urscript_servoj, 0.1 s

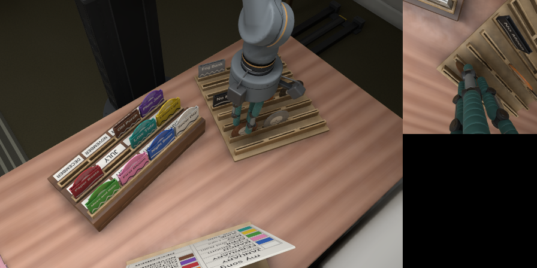R joints 0 5 57 96 -8 31 94, 608 -37 74, -1 0 -100, -96 29 1, 25. Torso joints 859. Base. Camera 922 -416 764, -43 33 -84, 61 79 0
servoj([0.0024, 0.0907, 0.9981, 1.6828, -0.1430, 0.5453, 1.6415])
rq_move(204)
set_torso([0.859])
set_base([0.000, 0.000, 0.0000])

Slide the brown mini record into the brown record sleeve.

servoj([0.0022, 0.0907, 0.9969, 1.6842, -0.1430, 0.5441, 1.6417])
rq_move(242)
set_base([0.000, 0.000, -0.0001])
